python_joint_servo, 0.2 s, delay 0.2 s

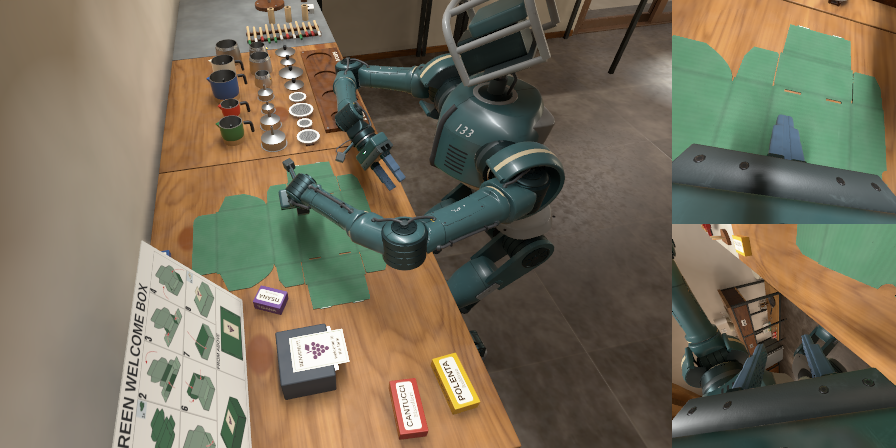R joints 79 43 -80 125 -53 53 40, 265 18 925, -42 75 -51, 23 -46 -86, 50. L joints 90 21 -98 80 116 -51 139, 513 -55 831, -1 -62 -79, -100 1 0, 0. Torso joints 264. Base. Camera 574 838 1685, -12 -67 -73, -98 20 -2
right.servo_j([1.379, 0.759, -1.389, 2.186, -0.919, 0.923, 0.700])
right.gripper.move(0.050)
left.servo_j([1.575, 0.359, -1.719, 1.403, 2.023, -0.883, 2.418])
left.gripper.move(0.000)
torso.move(0.264)
base.move(0.000, 0.000, 0.000)

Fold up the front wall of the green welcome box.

right.servo_j([1.517, 0.611, -1.489, 2.158, -1.206, 1.239, 0.400])
